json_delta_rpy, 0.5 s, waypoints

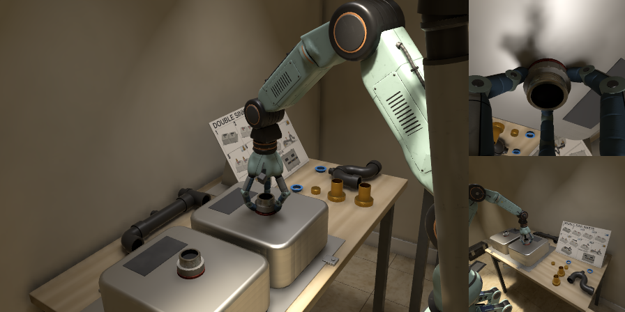R 466 -64 147, 1 0 -100, 100 8 1, 50, tips 0 -34 146, 29 19 146, -26 16 145. Base. Camera -203 742 725, 64 -66 -39, -73 -68 -5

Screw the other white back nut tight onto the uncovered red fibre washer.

{"arm": {"position": {"x": -1.8, "y": -0.5, "z": -0.3}, "rotation": {"roll": -0.1, "pitch": 0.2, "yaw": -68.7}, "grip": 0.25, "thumb": {"thumb_x": 0.0, "thumb_y": 31.3, "thumb_z": -14.3}, "index": {"index_x": -37.4, "index_y": -23.0, "index_z": -23.3}, "middle": {"middle_x": 35.9, "middle_y": -21.6, "middle_z": -24.1}}, "base": {"forward": 0.1, "left": 0.2, "turn_left": 0.0}}
